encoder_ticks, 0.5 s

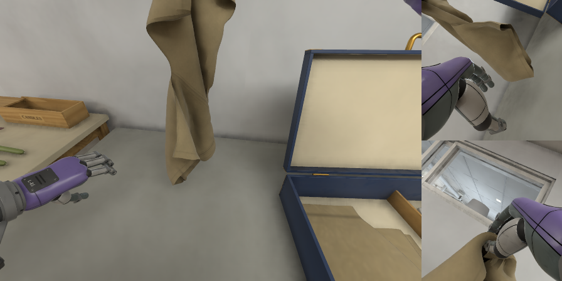R joints 141 15 -69 89 31 -70 64, 617 76 633, 79 22 -57, 55 15 82, 3, tips 16 41 123, 21 60 124, 4 59 125, -13 56 122. L joints 116 103 -107 136 23 -13 31, 447 290 208, 61 1 -79, -61 64 -46, 64, tips 15 -7 124, 21 -86 125, 4 -86 125, -13 -87 122. Torso joints 399. Base. Head 3 36. Camera 184 5 535, 81 4 -59, 5 -100 0
3649,2219,1260,3065,2396,1257,2779,3,16,41,123,21,60,124,4,59,125,-13,56,122,3369,3222,835,3601,2310,1905,2403,64,15,-7,124,21,-86,125,4,-86,125,-13,-87,122,399,0,0,2048,2082,2458

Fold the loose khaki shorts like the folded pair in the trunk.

3655,2215,1265,3054,2404,1258,2771,0,16,49,120,20,55,123,5,57,124,-13,56,121,3695,3146,388,3609,1679,1861,2755,78,15,-1,124,21,-92,125,4,-92,125,-13,-93,122,400,0,0,2048,2082,2459
